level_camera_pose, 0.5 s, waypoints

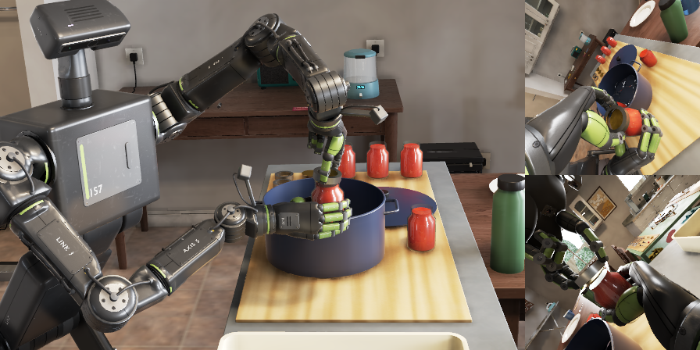R 116 609 1562, 70 7 71, 71 -5 -70, 50, tips 16 13 124, 20 77 125, 4 77 125, -13 80 121, -27 85 110. L 104 537 1548, -19 98 7, -28 2 -96, 51, tips 16 -15 124, 23 -81 125, 6 -81 125, -10 -43 56, -22 -42 51. Base. Camera 1634, -2 33 94, 100 5 0
R529652641570507571571495430050t500500500i500500500m500500500r500500500l500500500 L526634637481598507472502404051t500500500i500500500m500500500r500500500l500500500 B500500500

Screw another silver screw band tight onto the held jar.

R529652641570507571571495430035t502533493i500482497m500489497r500495500l500501500 L525636637500600502472502404036t500474494i500513499m501513497
